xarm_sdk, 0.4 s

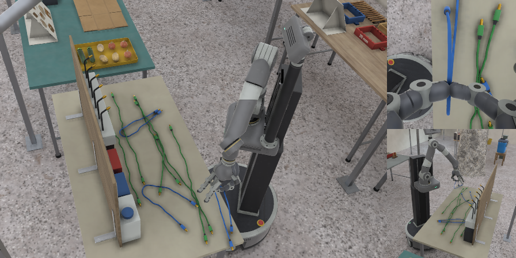R 129 455 959, -4 18 -98, 87 48 5, 0, tips 0 -14 160, 30 95 177, 0 6 162, -30 105 172. Base. Camera 231 1498 2454, 5 -68 -73, -98 -17 9
arm.set_servo_cartesian([128.8, 455.4, 959.3, 176.9, -9.8, 119.6])
arm.set_gripper_position(0)
arm.move_thumb(0.0, -13.9, 160.0)
arm.move_index(30.3, 94.6, 176.7)
arm.move_middle(0.0, 5.8, 162.3)
arm.move_ring(-30.3, 104.9, 172.3)
base.move(0.0, 0.0, 0.0)

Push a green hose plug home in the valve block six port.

arm.set_servo_cartesian([138.9, 421.8, 887.4, 176.8, -9.9, 119.5])
arm.move_thumb(0.0, 8.0, 143.9)
arm.move_index(30.3, 93.7, 177.1)
arm.move_middle(0.0, -26.2, 135.3)
arm.move_ring(-30.3, 107.0, 170.9)
